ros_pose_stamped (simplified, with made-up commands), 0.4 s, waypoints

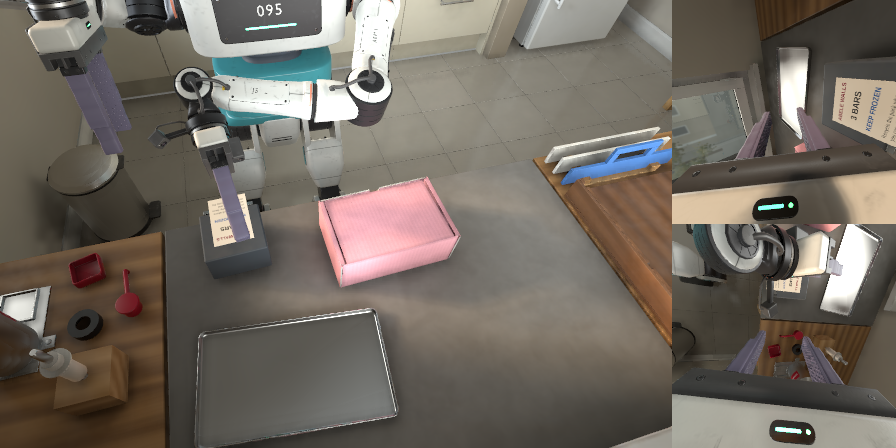R 392 -274 1047, 28 0 -96, 96 2 28, 68. L 527 -117 916, 86 13 -49, -49 -9 -87, 48. Base. Camera 909 -49 1473, -54 14 -83, 22 98 2
right_pose: {position: {x: 0.3924, y: -0.2736, z: 1.0466}, orientation: {x: 0.694, y: 0.707, z: 0.099, w: 0.098}}
right_gripper: {position: 0.0680}
left_pose: {position: {x: 0.5271, y: -0.1174, z: 0.9162}, orientation: {x: -0.660, y: 0.559, z: -0.329, w: 0.381}}
left_gripper: {position: 0.0477}
base: {forward: 0.0000, left: 0.0000, turn_left: 0.000}

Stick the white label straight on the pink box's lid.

right_pose: {position: {x: 0.3915, y: -0.2738, z: 1.0466}, orientation: {x: 0.693, y: 0.707, z: 0.100, w: 0.099}}
left_pose: {position: {x: 0.5265, y: -0.1171, z: 0.9163}, orientation: {x: -0.659, y: 0.558, z: -0.329, w: 0.381}}
base: {forward: -0.1042, left: 0.0030, turn_left: -0.050}
